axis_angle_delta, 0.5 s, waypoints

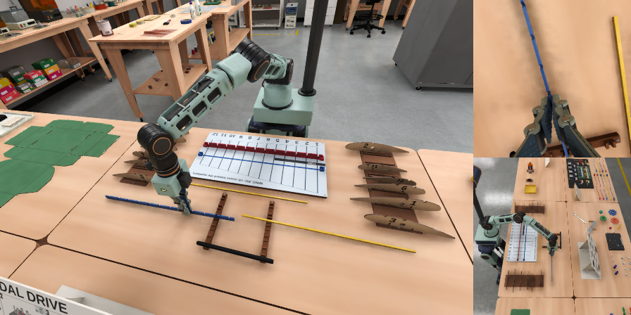R 649 -220 21, 1 4 -100, -100 0 -1, 3. Base. Camera 990 81 611, -70 -23 -68, -25 97 -7

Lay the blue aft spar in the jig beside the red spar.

position: -0.7 0.8 2.5; rotation: -0.59 0.21 -0.78 0.6; gripper: 0.0
